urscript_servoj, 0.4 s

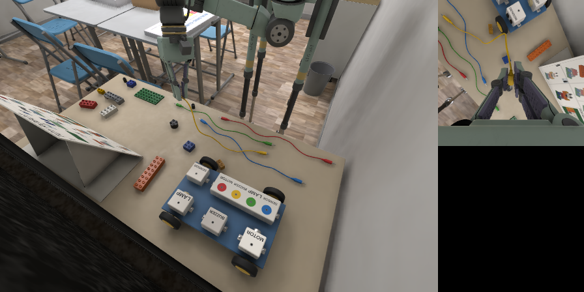R joints 81 103 -70 103 -73 85 -27, 717 -177 978, 33 15 -93, 77 -61 17, 11. Torso joints 589. Camera 1122 130 1357, -56 -25 -79, -41 91 0
servoj([1.4102, 1.7946, -1.2241, 1.7931, -1.2744, 1.4785, -0.4644])
rq_move(231)
set_torso([0.589])

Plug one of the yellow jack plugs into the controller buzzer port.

servoj([1.2728, 1.8302, -1.2427, 1.8208, -1.3666, 1.2877, -0.0750])
rq_move(237)
